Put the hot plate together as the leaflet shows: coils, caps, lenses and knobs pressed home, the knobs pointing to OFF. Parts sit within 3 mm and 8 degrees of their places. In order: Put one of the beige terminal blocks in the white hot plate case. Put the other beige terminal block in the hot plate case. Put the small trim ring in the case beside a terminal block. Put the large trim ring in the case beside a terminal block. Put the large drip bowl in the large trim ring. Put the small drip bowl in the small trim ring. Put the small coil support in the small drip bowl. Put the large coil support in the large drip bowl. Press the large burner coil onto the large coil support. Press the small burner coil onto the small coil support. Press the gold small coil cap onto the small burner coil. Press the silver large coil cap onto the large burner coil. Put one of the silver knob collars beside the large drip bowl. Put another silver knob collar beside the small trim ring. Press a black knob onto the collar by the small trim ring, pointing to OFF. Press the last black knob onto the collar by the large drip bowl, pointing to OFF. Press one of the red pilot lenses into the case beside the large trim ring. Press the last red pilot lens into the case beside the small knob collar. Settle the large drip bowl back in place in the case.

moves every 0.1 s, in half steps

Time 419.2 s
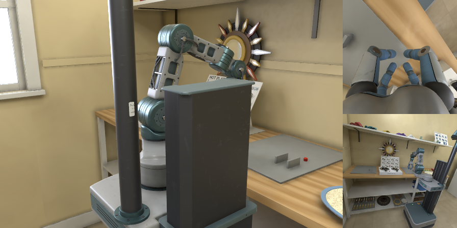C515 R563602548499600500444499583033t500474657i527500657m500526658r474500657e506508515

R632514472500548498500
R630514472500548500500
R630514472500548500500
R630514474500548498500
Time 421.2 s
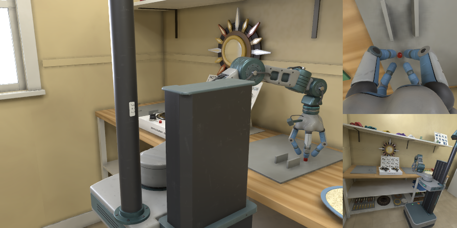C515 R635620532500600500540500592033t500474657i527500657m500526658r474500657e568536514

R500534500
R498526500t500505500i494500500m500494500r506500500
R500514500t500511500i488500500m500488500r512500500
R500506500t500511500m500487500r512500500
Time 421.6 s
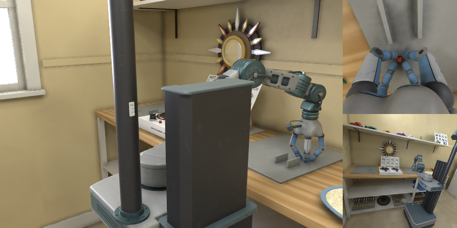C515 R635624533500600501540499592020t500481657i520500658m500520658r481500658e569538514

Rt500504500i496500499m500497499r503500499
Rt500504498i493500497m500493497r507500497
Rt500508496i487500494m500487493r512500494
Rt500511495i482500491m500481491r518500491
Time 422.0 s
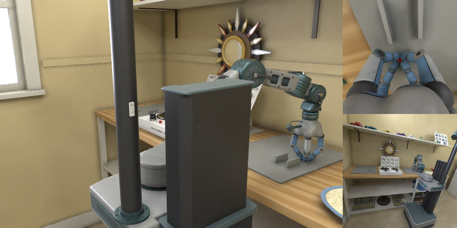C515 R635625533500600501540499592010t500485656i515500656m500514656r486500656e569538514

Rt500510495m500483491
R500490500
R498470500
R496434502
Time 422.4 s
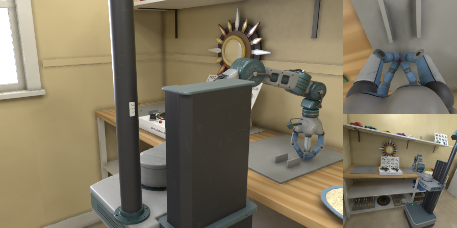C515 R635620533500600500540500592009t500486656i514500656m500514656r486500656e568537514

R488396506
R468382518
R440392535500496502500
R415416551498494502500
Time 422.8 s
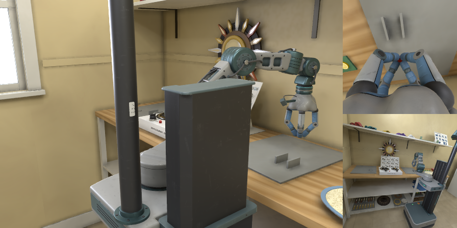C515 R627598538500600501538499592009t500486656i514500656m500514656r486500656e560527514

R399440557498494500500
R387460564500494500500e404462529
R383470566500494502500
R383478568500494502500
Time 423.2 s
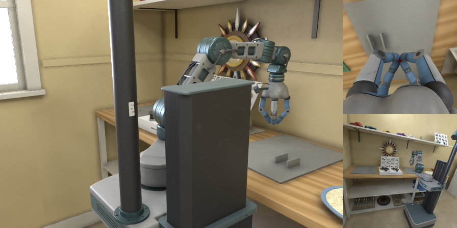C515 R603590551501600501534499594009t500486656i514500656m500514656r486500656e540519520

R385484568498494502500
R385488568498494502500
R383490568500494500500
R383492566500494500500
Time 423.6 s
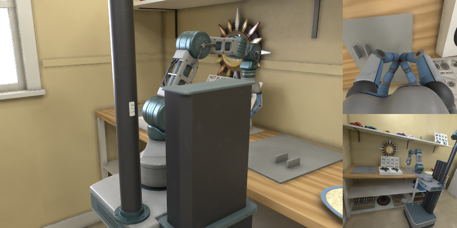C515 R579587565501600500530500595009t500486656i514500656m500514656r486500656e522513524

R383494566500494502500
R385496568500494502500
R385498568500494502500
R383500568500494500500
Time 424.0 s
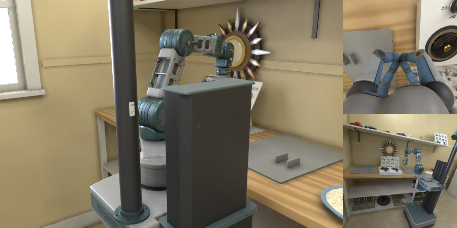C515 R555586579500600500526500597009t500486656i514500656m500514656r486500656e508511526

R383502568500494500500
R383506568500494500500
R385508568500494502500
R385512568500494502500i485500492m500485492r517500491
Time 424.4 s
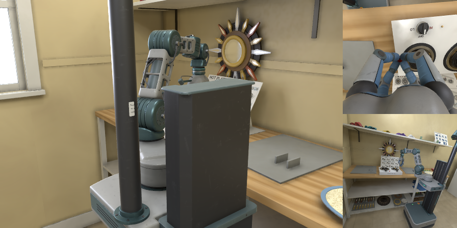C515 R530588594500600500522500598009t500486656i514500656m500514656r486500656e497512530

R385514568502494500500
R385524566502494500500
R387534564502494500500
R403548557500494502500
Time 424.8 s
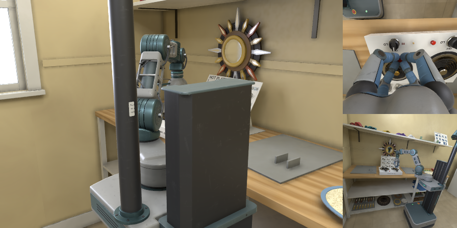C515 R506594608501600500518500598009t500486656i514500656m500514657r486500656e488516538

R425560545500494502500
R452560529
R478550512502496500500
R494534502
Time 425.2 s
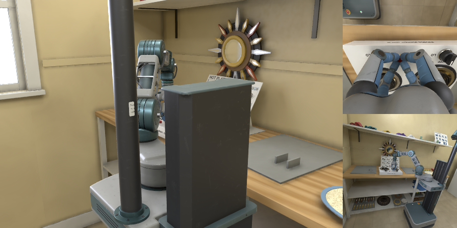C515 R497605613500600500515500599009t500486656i514500656m500514657r486500656e484521544

hold
hold
hold
R500500500
hold
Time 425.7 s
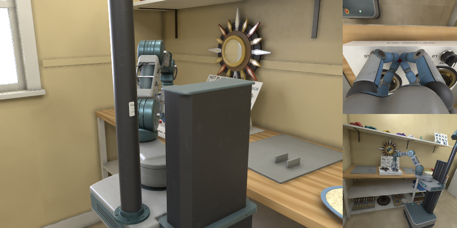C515 R497606613500600500515500599009t500486656i514500656m500514657r486500656e484521545

R500504502r517500490
R500506502
R502508502
R502506500
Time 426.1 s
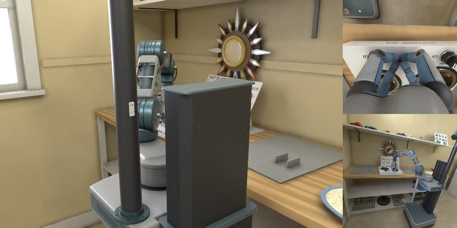C515 R497607613500600500515500599009t500486656i514500656m500514657r486500656e484521545

R500506500
R500508500
R500508500
R500508500
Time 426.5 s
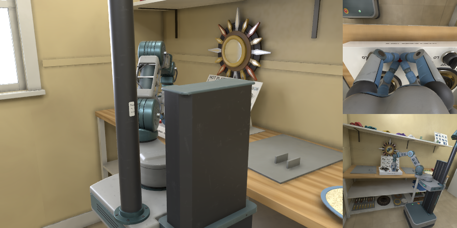C515 R497609613500600500515500599009t500486656i514500656m500514657r486500656e484522546

R500506500
R500506500
R500506500
hold
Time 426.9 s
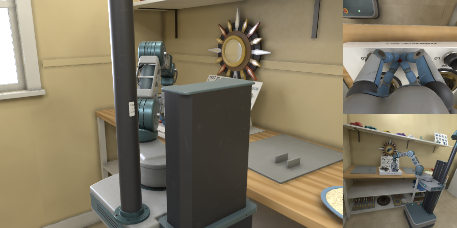C515 R497610613500600500515500599009t500486656i514500656m500514656r486500656e484522546

R500504500
R500500500t500508496r518500489
hold
hold
hold
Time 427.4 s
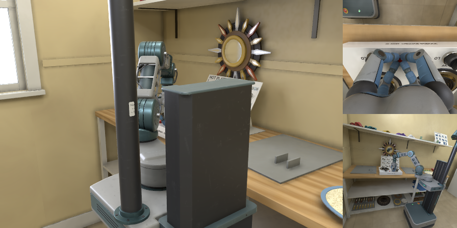C515 R497610613500600500515500599009t500486656i515500656m500514656r487500656e484522546

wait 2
Rt500505498i491500496m500491496r511500494
Rt500501499i498500499m500498499r502500499
Rt500498500i502500500m500502500r498500500
Rt500496500i504500500m500504500r496500500
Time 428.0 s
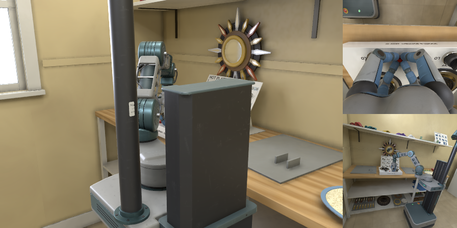C515 R497610613500600500515500599013t500484656i516500657m500516657r485500657e484522546

Rt500494500i506500500m500507500r494500500
Rt500494500i506500500m500507500r493500500
Rt500496501r495500501
Ri502500501r497500501
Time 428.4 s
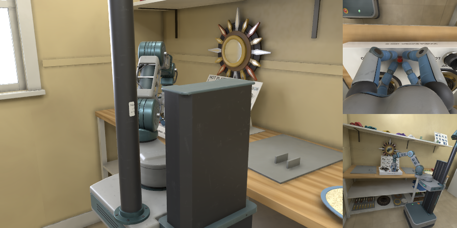C515 R497610613500600500515500599026t500478657i522500657m500522657r478500657e484522546

R498496500i501500501
R498488500
R498484498t500504500i495500500m500492500r504500500
R500488498m500491501r505500500
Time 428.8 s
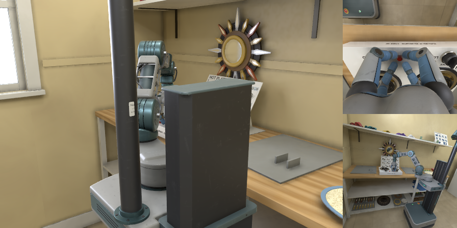C515 R497608613500600500515500599021t500479657i521500658m500520657r479500657e484521545

R500496500t500505500i495500500m500496501
Rt500505500i495500500m500496500r505500500
Rt500505500i496500500r505500500
Rt500505498i491500496m500489496r509500496
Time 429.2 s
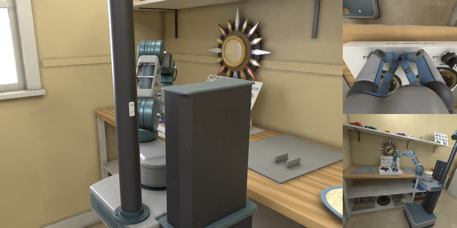C515 R497608613500600500515500599010t500485657i515500658m500515657r485500657e484521545

Rt500501500i498500500m500499500r502500500
hold
Rt500499500i499500500m500499500r500500501
R500504500t500504498i494500497m500493497r506500497
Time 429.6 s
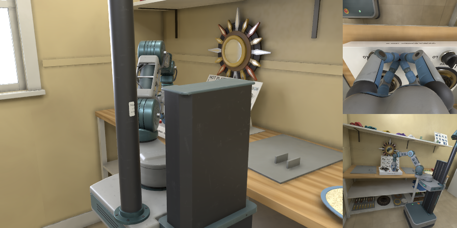C515 R497608613500600500515500599007t500486657i513500657m500513657r487500657e484521545

R500510500
R500516500i494500497
R500520498
R498526498
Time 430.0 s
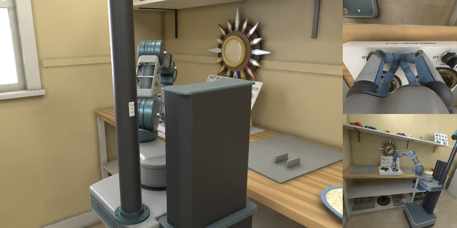C515 R497609613500600501515499599004t500488656i512500656m500511656r488500656e484521545

R498530498
hold
hold
R498510498t500501500i497500499m500497499r503500499
R498494498i499500500m500499500r501500500
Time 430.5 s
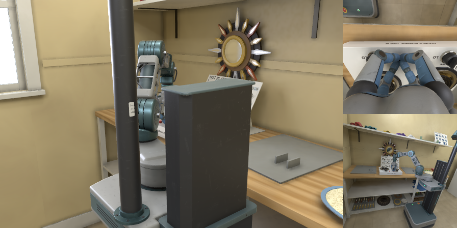C515 R497608613500600501515499599005t500487656i512500656m500511656r488500656e484521545

R500492498t500498500i502500500m500502500r498500500
Rt500496500i504500500m500504500r496500500
R500498500t500495500i505500500m500506500r495500500
Rt500496501i505500501r496500501
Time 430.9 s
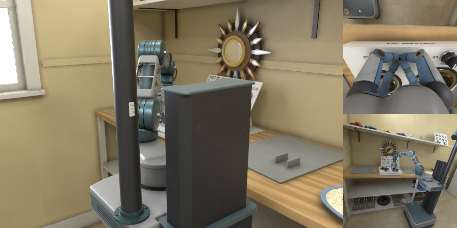C515 R497607613500600500515500599012t500484656i515500656m500515657r484500656e484521545

Rt500497501m500504501r497500501
R500490500r498500501
R500472500r498500501
R496444498i501500500m500501500
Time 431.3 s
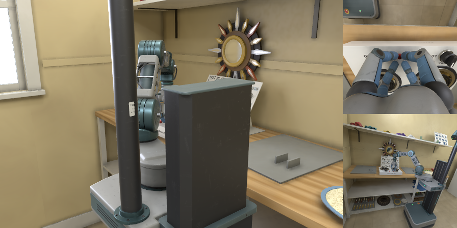C515 R497605613500600500515500599018t500481657i518500657m500518657r482500657e484521544

R488414492
R468402484t500488500i513500500m500513500r488500500
R444410473t500476500i524500500m500524500r476500500
R423424463t500472500i529500500m500529500r471500500
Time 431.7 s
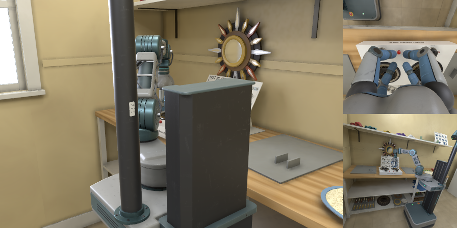C515 R491587610500600501515499599039t500470657i528500658m500529658r472500658e481516538

R415434459t500480500m500521500
R417444459
R428452465
R444460473
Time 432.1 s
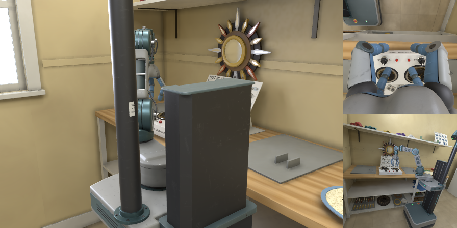C515 R474574602500600501515499599079t500451657i549500657m500549658r451500658e473511529

R462470481
R478482490
R490492496
hold
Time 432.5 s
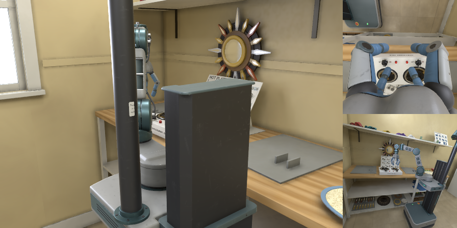C515 R468570599500600500515500599080t500451657i550500657m500549658r450500658e470511527

hold
R520508506t500494500i506500500m500506500r494500500
R544516513t500482500i518500500m500518500r482500500
R580530525t500472500i528500500m500528500r472500500
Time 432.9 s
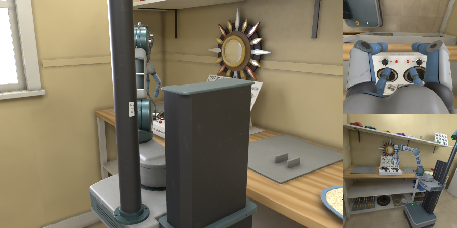C515 R472571600500600500515500599092t500444658i555500658m500555658r445500658e472511528

R604542533
R616548534
R618550534
R616552534
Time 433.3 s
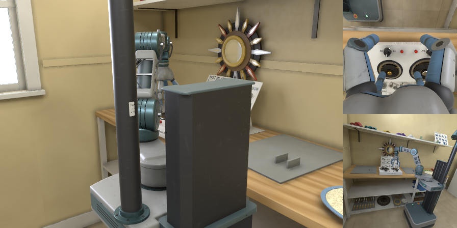C515 R495581607500600500515500599136t500422657i577500657m500577658r422500658e483514536

R614552534
R614554534
R610556534
R598554531
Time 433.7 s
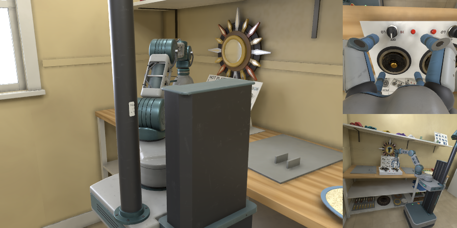C515 R519592614500600500515501599137t500422657i578500657m500578658r422500658e497521546

R582548525
R560536519
R540524511
R518512506
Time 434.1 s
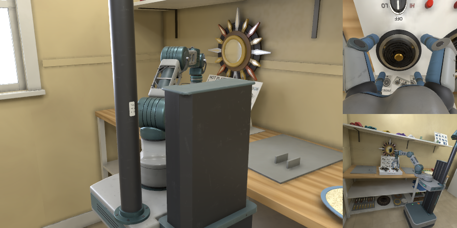C515 R533600618500600500515500599137t500422657i578500657m500578658r422500658e507528552

hold
hold
hold
hold
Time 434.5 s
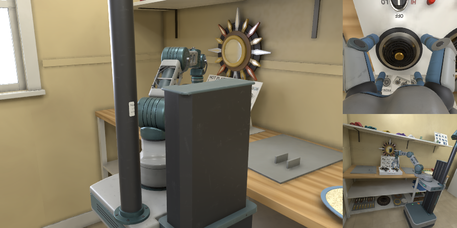C515 R533601618500600500515500599137t500422657i578500657m500578658r422500658e507528552

B503500500
B513500500
B527500500
B540500500
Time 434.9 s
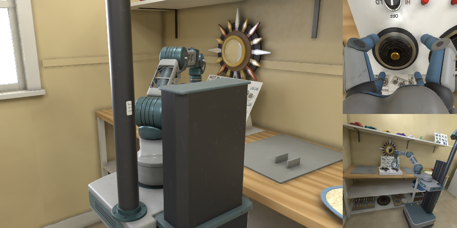C515 R530600623500600500515500599137t500422657i578500657m500578658r422500658e504528556

B550500500
B557500500
B560500500
B559500500
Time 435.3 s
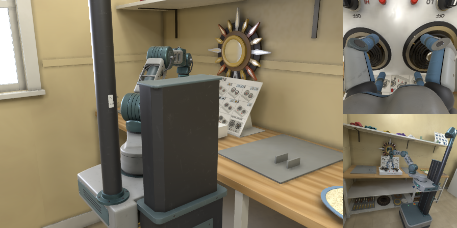C515 R516601643500600500515500599137t500422657i578500657m500578658r422500658e489528576

B554500500
B546500500
B535500500
B522500500
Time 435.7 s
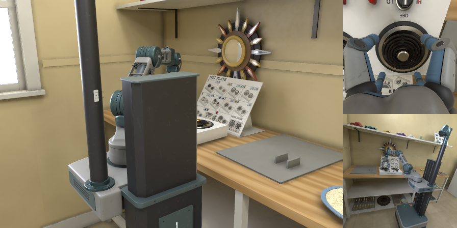C515 R503601660500600500515500599137t500422657i578500657m500578658r422500658e477528593

hold
hold
hold
hold
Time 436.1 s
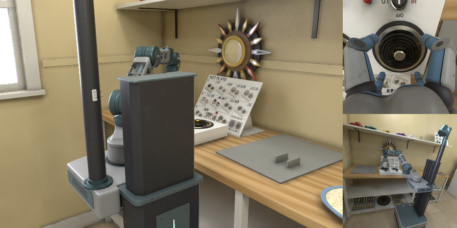C515 R503600661500600500515500599137t500422657i578500657m500578658r422500658e476528594

R500504502
R502518500
R502532500
R500536502
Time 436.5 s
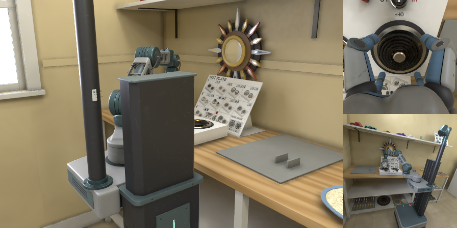C515 R503604661500600500515500599137t500422657i578500657m500578658r422500658e476529595

R500528500
R500520498
R500514500
R500510500
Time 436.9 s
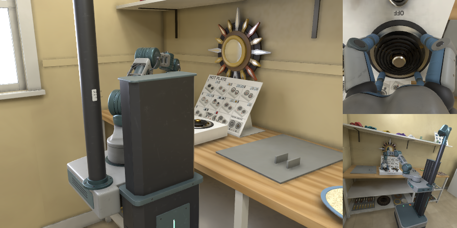C515 R503609661500600500515500599137t500422657i578500657m500578658r422500658e476530595

R500506500
R500504500
hold
R502504500m500501500
hold
R504504500
hold
R504504500
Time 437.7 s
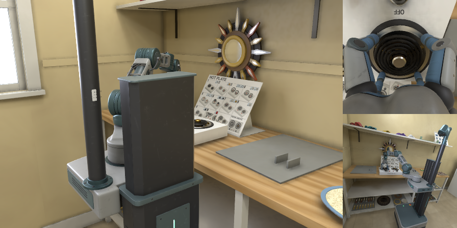C515 R503609661500600500515500599138t500422657i579500657m500578658r422500658e476530596

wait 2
R504504500
hold
Rt500500501
Ri500500501
hold
Rr500500499
R502504500i499500500m500499500r501500500
R502492500t500504500i491500501m500491501r508500501
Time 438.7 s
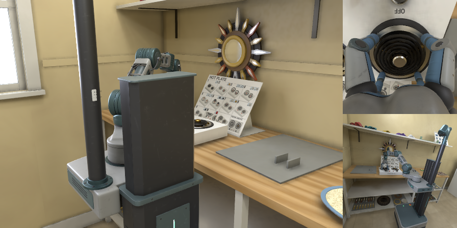C515 R503609661500600500515500599138t500421658i579500658m500578658r422500657e477530596

R502470500t500509501i484500502m500484502r516500502
R496436498t500511501i482500502m500482502r517500502
R486398492t500496499i506500499m500507499r493500499
R464384483t500505498i498500498m500497498r503500498
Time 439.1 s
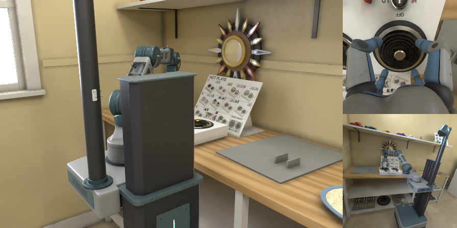C515 R502597661500600500515500599116t500430659i565500660m500565659r435500659e476527593

R436398467t500507499i496500498m500494498r506500498
R409418453i493500499m500492499r509500499
R395434445t500512500i490500499m500489500r511500500
R397446445t500511500i489500500m500488500r512500500
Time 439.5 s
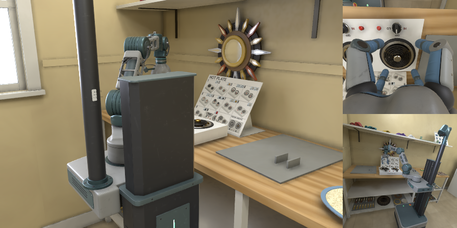C515 R486579652500600501515499599104t500438658i562500658m500561658r440500658e464516583

R407454451t500511500i489500500m500489500r511500500
R427464463t500504499i494500499m500494499
R450474475t500517497i475500495m500476495r524500495
R470484484t500505499i492500499m500492499r508500499
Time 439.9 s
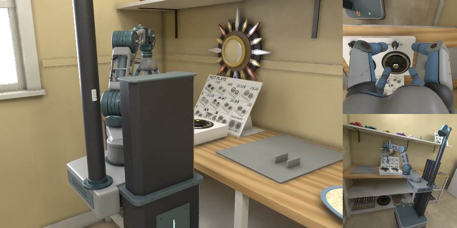C515 R470571644500600501515499599078t500450657i549500657m500547657r453500657e455511573

Rt500516497i477500494m500477494r522500494
Rt500494502i509500502m500511502r489500502
Rm500512502
Rt500491502
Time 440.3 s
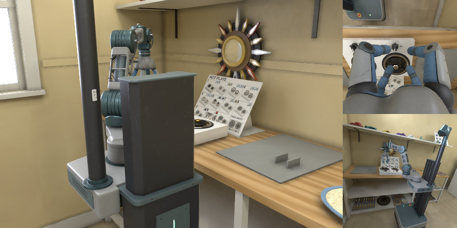C515 R468570643500600500515500599069t500454657i543500656m500542656r458500656e454510572

hold
hold
hold
hold
